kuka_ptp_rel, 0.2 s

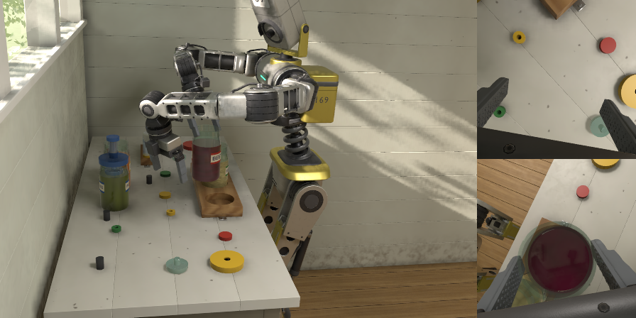R joints 93 9 -87 98 -67 70 -40, 311 119 266, -29 40 -87, 81 59 0, 80. L joints 100 57 -106 90 -71 89 -115, 437 298 200, -21 -15 -97, -57 82 0, 110. Torso joints 458. Base. Camera 517 1670 750, -19 -92 -34, -98 18 5

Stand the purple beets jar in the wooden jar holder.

R: PTP_REL {A1 -2.08, A2 -3.32, A3 -0.89, A4 -1.42, A5 -0.08, A6 1.35, A7 -6.59}
R: GRIP(70.0)
L: PTP_REL {A1 0.17, A2 0.05, A3 0.06, A4 0.10, A5 0.06, A6 0.18, A7 0.10}
SET_torso({t1 -1.4})
